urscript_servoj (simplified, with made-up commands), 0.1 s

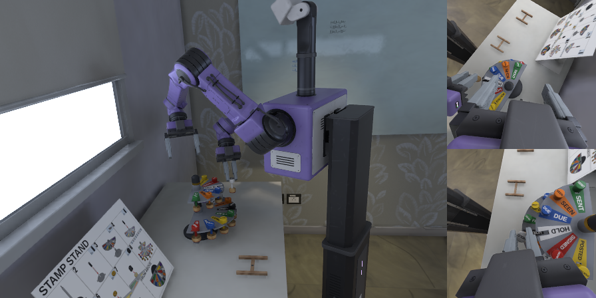R joints 76 15 92 104 -53 -80 -29, 299 128 214, -42 41 -81, 70 71 0, 20. L joints 144 20 28 99 0 -117 -144, 416 254 337, -46 37 -81, 63 78 0, 94. Torso joints 832. Base. Camera -434 1085 730, 59 -74 -31, -79 -60 -7
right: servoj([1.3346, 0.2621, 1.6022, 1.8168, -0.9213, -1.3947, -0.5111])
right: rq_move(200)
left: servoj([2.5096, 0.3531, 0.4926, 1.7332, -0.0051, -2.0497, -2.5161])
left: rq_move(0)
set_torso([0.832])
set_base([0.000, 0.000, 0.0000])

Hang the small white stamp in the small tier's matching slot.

right: servoj([1.3367, 0.2399, 1.6083, 1.7945, -0.9210, -1.3931, -0.5095])
right: rq_move(255)
left: servoj([2.5089, 0.3500, 0.4929, 1.7334, -0.0059, -2.0499, -2.5148])
set_base([0.000, 0.000, 0.0004])
